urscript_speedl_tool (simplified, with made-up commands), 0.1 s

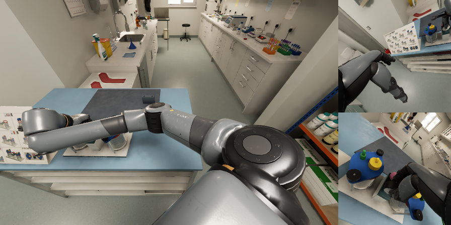R -397 468 340, -1 100 -1, 2 1 100, 16, tips 17 30 123, 25 61 124, 6 63 124, -14 42 56. L -577 225 -125, 0 100 0, 62 0 -79, 96, tips 17 13 122, 29 -106 123, 6 -107 125, -18 -107 121. Base. Head -38 45. Camera 630, 0 71 71, 100 0 0

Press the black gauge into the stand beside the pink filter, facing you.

right: speedl(in_tool([-0.004, -0.002, 0.040, 0.00, 0.00, 0.00]), a=5)
right: rq_move(251)
right: set_thumb([-0.001, 0.010, 0.000])
right: set_index([0.000, 0.000, 0.000])
right: set_middle([0.000, -0.014, 0.004])
right: set_ring([0.000, 0.000, 0.000])
left: speedl(in_tool([0.000, 0.000, 0.000, 0.00, 0.00, 0.00]), a=5)
left: rq_move(0)
left: set_thumb([0.000, 0.000, 0.000])
left: set_index([0.000, 0.000, 0.000])
left: set_middle([0.000, 0.000, 0.000])
left: set_ring([0.000, 0.000, 0.000])
set_base([0.000, 0.000, 0.00])
set_head([0.00, 0.00])
